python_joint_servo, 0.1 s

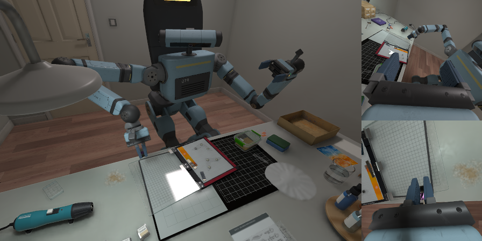R joints 8 105 -20 124 75 -47 -128, 485 -522 87, 51 -1 -86, -17 -98 -9, 12. L joints 54 17 -14 102 -67 82 -11, 555 125 349, -19 -98 -7, -93 16 34, 94. Torso joints 97. Camera 987 -672 595, -69 46 -56, 55 84 2
right.servo_j([0.136, 1.827, -0.342, 2.168, 1.315, -0.826, -2.239])
right.gripper.move(0.012)
left.servo_j([0.946, 0.304, -0.250, 1.773, -1.173, 1.432, -0.194])
left.gripper.move(0.094)
torso.move(0.097)

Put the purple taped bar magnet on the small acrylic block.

right.servo_j([0.212, 1.926, -0.499, 2.119, 1.370, -0.717, -2.273])
right.gripper.move(0.010)
left.servo_j([0.947, 0.304, -0.251, 1.773, -1.173, 1.432, -0.193])
